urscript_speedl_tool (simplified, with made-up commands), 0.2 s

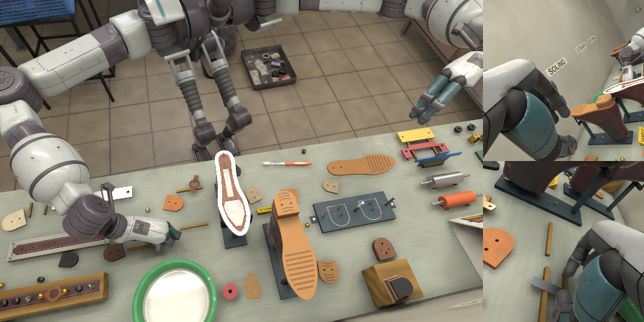R -217 887 244, 3 100 0, 100 -3 -9, 11, tips 24 35 133, 26 80 135, 9 54 93. L 451 525 456, -41 84 -35, 62 54 57, 31, tips 22 -32 153, 30 -83 155, 6 -83 155. Base. Camera 909, 3 86 51, 100 -3 0

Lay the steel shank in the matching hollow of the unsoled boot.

right: speedl(in_tool([0.003, -0.005, 0.022, 0.00, 0.00, 0.00]), a=5)
right: rq_move(231)
right: set_thumb([0.000, 0.000, 0.000])
right: set_index([0.000, 0.000, 0.000])
right: set_middle([0.000, 0.000, 0.000])
left: speedl(in_tool([0.000, 0.000, 0.000, 0.00, 0.00, 0.00]), a=5)
left: rq_move(189)
left: set_thumb([0.000, 0.000, 0.000])
left: set_index([0.000, 0.000, 0.000])
left: set_middle([0.000, 0.000, 0.000])
set_base([0.000, 0.000, 0.00])
